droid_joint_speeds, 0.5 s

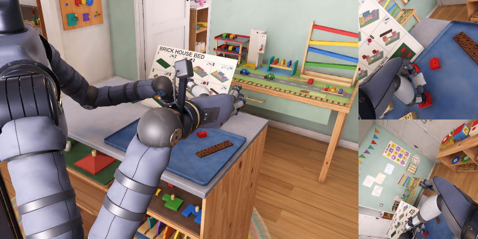R joints 0 38 30 141 73 -60 95, 443 -243 1174, 40 92 3, 90 -39 -19, 96, tips 15 -12 123, 21 106 124, 4 106 125, -13 107 122, -28 104 102. L joints 32 25 -38 99 9 -87 54, 584 184 820, 0 0 -100, -95 -30 0, 16, tips 17 -25 107, 17 -67 107, 6 -45 62, -10 -43 56, -22 -41 51. Torso joints 681. Base. Camera 123 -782 1421, 36 80 -47, 92 -40 2

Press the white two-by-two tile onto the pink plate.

[0.00, 0.00, 0.00, 0.00, 0.00, 0.00, -0.01, 0.00, 0.000, 0.000, 0.000, 0.000, 0.000, 0.000, 0.000, 0.000, 0.000, 0.000, 0.000, 0.000, 0.000, 0.000, 0.000, -0.41, 0.66, 0.43, 0.44, 0.43, 0.14, -0.05, 0.99, 0.000, 0.000, 0.000, 0.000, 0.000, 0.000, 0.000, 0.000, 0.000, 0.000, 0.000, 0.000, 0.000, 0.000, 0.000, 0.000, 0.000, 0.000, 0.000]
